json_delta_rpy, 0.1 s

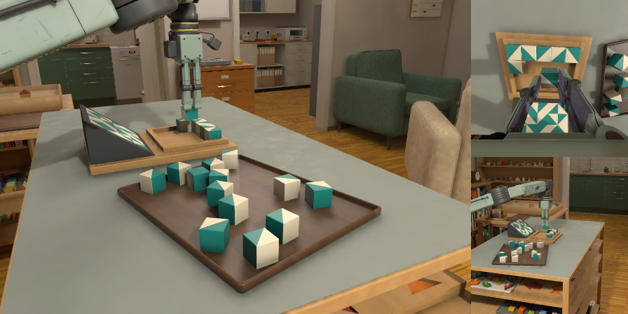R 728 300 116, -1 -1 -100, 4 -100 1, 31. Base. Camera 472 -538 272, 38 86 -33, 91 -41 -2

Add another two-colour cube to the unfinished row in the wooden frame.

{"arm": {"position": {"x": -0.2, "y": 10.9, "z": -2.0}, "rotation": {"roll": -0.1, "pitch": 0.1, "yaw": -0.5}, "grip": 0.23}}
